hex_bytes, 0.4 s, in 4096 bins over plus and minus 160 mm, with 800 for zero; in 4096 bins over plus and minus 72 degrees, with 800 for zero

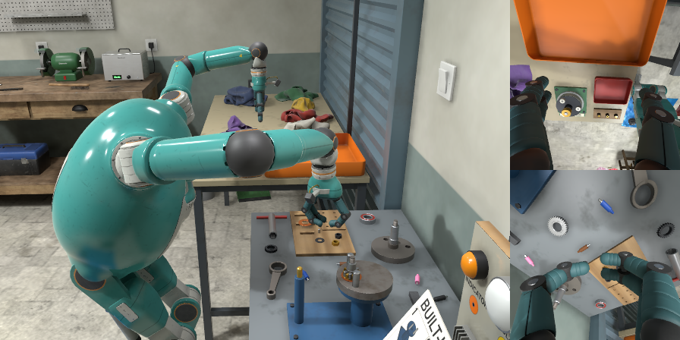R 174 594 1041, 9 100 3, -82 5 57, 14, tips 0 -16 129, 12 15 131, -12 15 131. L 8 473 1719, 1 100 0, 1 0 -100, 126, tips 0 75 145, 12 -74 147, -12 -74 147. Base. Camera 726, -1 38 92, 100 2 0

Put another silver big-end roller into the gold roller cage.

3E9A9F9F77AE83C5BCE3D800800800800800800800800800800800800800800800000800800800800800800800800800800800800
